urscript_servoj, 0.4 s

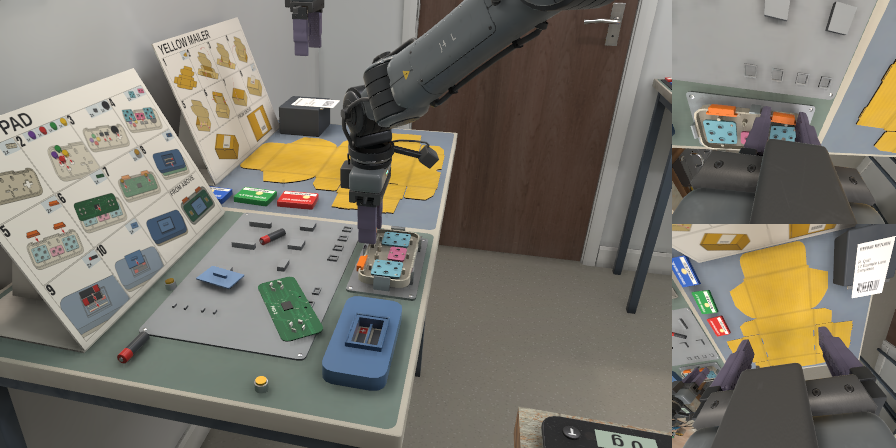R joints -9 -7 13 111 -25 -102 10, 370 -268 257, 0 0 -100, 0 -100 0, 94. L joints -24 21 -35 90 -11 -55 49, 152 132 38, 0 -10 -99, -2 -99 10, 37. Torso joints 744. Base. Camera 9 964 470, 21 -87 -45, -97 -24 0
servoj([-0.1490, -0.1292, 0.2330, 1.9384, -0.4406, -1.7825, 0.1812]) # right
rq_move(0) # right
servoj([-0.4111, 0.3597, -0.6176, 1.5716, -0.1927, -0.9601, 0.8498]) # left
rq_move(154) # left
set_torso([0.744])
set_base([0.000, 0.000, 0.0000])

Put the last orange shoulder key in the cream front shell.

servoj([-0.3600, 0.3583, -0.7284, 1.5422, -0.0462, -1.0354, 0.8282]) # left
rq_move(169) # left
